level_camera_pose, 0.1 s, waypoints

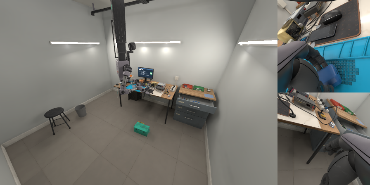R 141 836 1426, 2 99 12, 89 -7 44, 96, tips 15 -12 123, 26 105 124, 5 106 125, -16 106 122, -40 102 103. L 4 948 2034, 0 100 0, -100 0 -9, 39, tips 15 -20 124, 23 -73 125, 5 -75 125, -11 -40 60, -27 -37 54. Base. Camera 1731, 0 47 88, 100 0 0
R535709606502599512589493544096t500500500i500500500m500500500r500500500l500500500 L501737758500600500400500491039t500500500i500500500m500500500r500500500l500500500 B500500500

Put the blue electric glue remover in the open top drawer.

L501737758500600500400500491024t504463487i498520495m500520494r500499497l500499498
